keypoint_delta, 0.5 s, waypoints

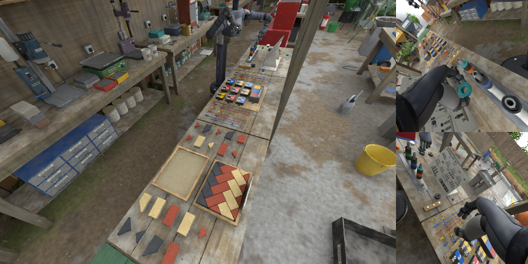R 353 536 1894, 0 100 1, 100 0 6, 27, tips 15 26 124, 23 68 126, 7 68 125, -10 40 66, -21 39 59. L 769 738 2347, 0 100 0, 69 0 72, 33, tips 14 -22 124, 24 -71 125, 6 -69 125, -10 -42 56, -22 -41 51. Base. Camera 959, -4 72 69, 100 5 0

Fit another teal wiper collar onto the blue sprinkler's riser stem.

R500500500496500499505500500t500500500m500500500r500500500l500500500 L459486504490500489508500512t501484497i499509498m500506498r500500500l500500500 B500500500
